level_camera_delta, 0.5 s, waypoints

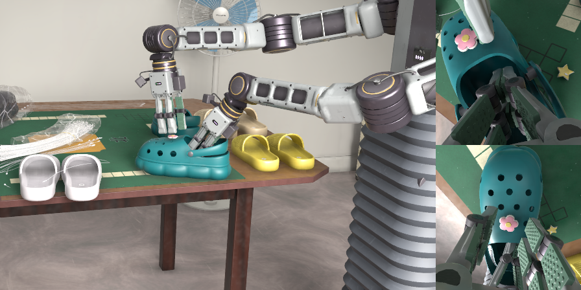R -97 456 1757, 17 98 -9, 45 1 89, 40. L -29 520 1754, -53 81 24, 41 0 91, 0. Camera 585, 2 28 96, 100 -6 0

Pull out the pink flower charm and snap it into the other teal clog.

R497513500500500500500 L500527495499499498500
